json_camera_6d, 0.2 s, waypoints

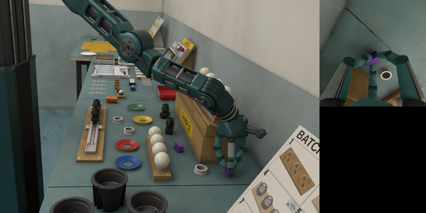R 214 174 961, 3 96 28, -95 12 -29, 20, tips 0 -11 152, 21 12 153, -17 10 156. Base. Camera 1318, 7 -94 -34
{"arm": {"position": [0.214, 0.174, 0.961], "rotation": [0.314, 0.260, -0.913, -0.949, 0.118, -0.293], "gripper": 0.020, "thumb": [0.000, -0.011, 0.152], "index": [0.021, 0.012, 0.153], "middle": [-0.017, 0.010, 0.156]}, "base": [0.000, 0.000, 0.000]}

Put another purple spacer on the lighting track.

{"arm": {"position": [0.198, 0.154, 0.956], "rotation": [0.314, 0.262, -0.913, -0.949, 0.116, -0.294], "gripper": 0.006, "thumb": [0.000, -0.003, 0.148], "index": [0.018, 0.010, 0.152], "middle": [-0.007, 0.004, 0.151]}, "base": [0.000, 0.000, -0.001]}
